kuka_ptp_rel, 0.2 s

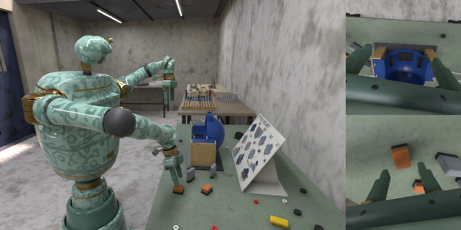R joints 96 7 -116 90 -130 74 -109, 496 -4 827, 26 -1 -97, 1 100 0, 52. L joints 162 72 -132 125 155 -118 88, 354 338 1115, 0 0 -100, 0 100 0, 110. Torso joints 306. Base. Camera 699 -748 1327, -28 93 -26, 96 28 -2

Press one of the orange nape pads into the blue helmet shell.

R: PTP_REL {A1 -2.65, A2 -0.34, A3 -0.24, A4 -1.73, A5 -1.92, A6 -0.68, A7 0.56}
L: PTP_REL {A1 0.07, A2 0.06, A3 -0.02, A4 0.03, A5 0.03, A6 -0.06, A7 0.03}
